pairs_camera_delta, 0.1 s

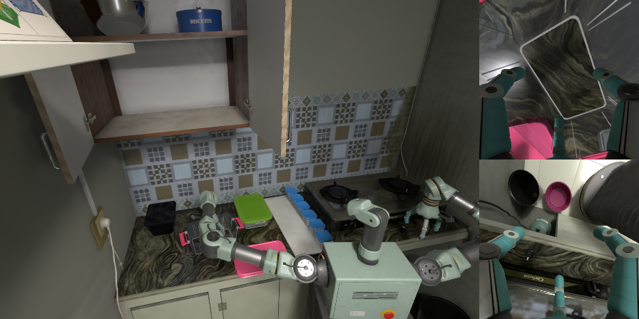R 872 333 1187, 4 90 43, -100 2 6, 118, tips 0 -67 147, 58 34 146, -58 34 146. L -160 413 1353, -1 91 42, -42 -39 82, 118, tips 0 67 147, 58 -33 147, -58 -33 147. Base. Camera 1864, -4 -90 -43

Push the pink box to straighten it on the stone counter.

R: grip=-1 thumb thumb_x=+0 thumb_y=+0 thumb_z=+0 index index_x=+0 index_y=+0 index_z=+0 middle middle_x=+0 middle_y=+0 middle_z=+0 | L: position x=-25 y=-6 z=+0 rotation rx=+2.2 ry=-17.9 rz=-2.3 grip=+1 thumb thumb_x=+0 thumb_y=+1 thumb_z=+0 index index_x=+0 index_y=+0 index_z=+0 middle middle_x=+0 middle_y=+0 middle_z=+0 | base forward=+0 left=+0 turn_left=+0.0
